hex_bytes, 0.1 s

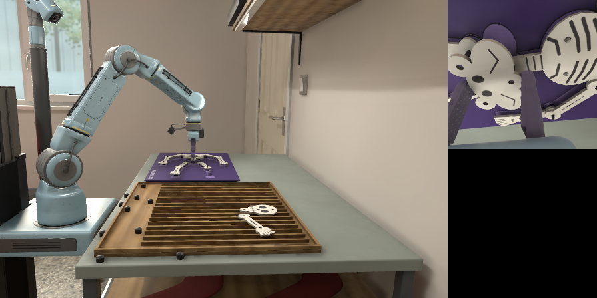R -121 260 1374, 0 100 -1, -10 1 99, 55. Base. Camera 1173, 0 18 98, 100 -2 0

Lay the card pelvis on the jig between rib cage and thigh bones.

800804806809802802469800800800
